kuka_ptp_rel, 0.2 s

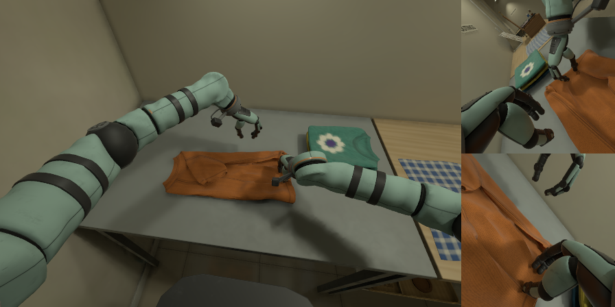R joints 56 43 -71 100 47 -73 90, 507 -102 20, 0 1 -100, 98 19 0, 25, tips 12 21 105, 18 58 105, 3 58 105. L joints 71 25 -55 53 112 -71 -29, 595 27 102, 0 0 -100, -21 98 0, 26, tips 13 -20 104, 18 -59 105, 3 -59 105. Torso joints 275. Base. Head 8 46. Camera 122 11 596, 62 10 -78, 14 -99 -1

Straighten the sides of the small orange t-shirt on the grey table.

R: PTP_REL {A1 1.03, A2 -0.70, A3 0.38, A4 -1.73, A5 1.15, A6 0.19, A7 -0.86}
R: GRIP(27.5)
L: GRIP(25.4)
